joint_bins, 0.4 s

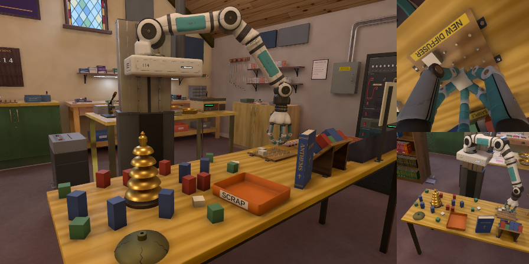R joints -66 73 71 0 37 51, 308 568 789, 0 -1 -100, 97 26 -1, 25, tips 0 -25 147, 20 -3 145, 7 17 144, -7 17 143, -21 -4 145. Torso joints 813. Camera 1189 -279 1055, -89 41 -19, 42 91 2

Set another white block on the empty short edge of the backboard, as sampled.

115 149 91 129 143 150 16 128 129 127 129 128 128 131 128 129 126 128 129 128 128 128 128
